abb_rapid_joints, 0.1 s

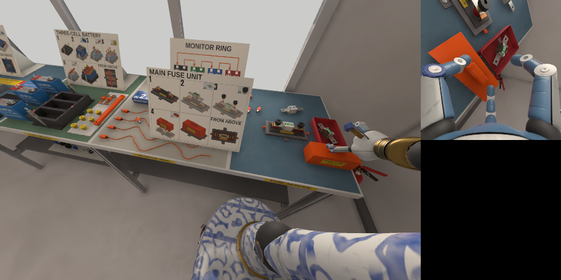R joints -24 -11 -69 123 39 34 -15, 430 -251 113, 70 -1 -71, 33 -88 34, 80, tips 0 -48 146, 41 24 146, -41 24 147. Torso joints 375. Base. Camera 13 166 542, 60 13 -79, 21 -98 0
MoveAbsJ [-23.5,-10.8,-69.1,123.5,39.5,34.4,-14.6], vmax, fine, tool0;
g_MoveTo 79.6;
Set_thumb [0.0,-47.6,146.1];
Set_index [41.4,24.1,146.1];
Set_middle [-41.5,24.0,146.6];
Set_torso [374.6];
Set_base [0.0,0.0,0.0];

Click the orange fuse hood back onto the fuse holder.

MoveAbsJ [-28.8,-9.0,-75.6,125.0,44.3,33.7,-20.6], vmax, fine, tool0;
g_MoveTo 79.9;
Set_thumb [0.0,-47.8,146.1];
Set_index [41.5,24.2,146.1];
Set_middle [-41.7,24.1,146.6];
